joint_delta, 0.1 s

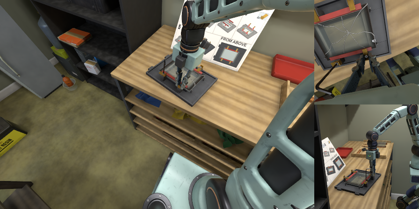R joints -30 16 10 107 -3 58 54, 374 274 945, -1 -1 -100, -23 -97 1, 15. Torso joints 271. Base. Head 30 58. Camera -21 170 1392, 46 27 -85, 51 -86 0

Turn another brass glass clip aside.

R500498500498501504499485 B500500500
